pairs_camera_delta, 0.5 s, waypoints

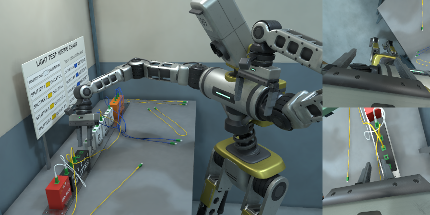R -310 147 1202, 4 100 -1, -97 4 23, 30. L 268 -11 874, -7 92 39, -50 -37 78, 110. Base. Camera 726, -3 -92 -39

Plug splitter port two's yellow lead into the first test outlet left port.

R: position x=+102 y=+10 z=+18 rotation rx=+30.3 ry=+9.7 rz=-9.4 | L: position x=+0 y=+0 z=+0 | base forward=+0 left=+0 turn_left=+0.0
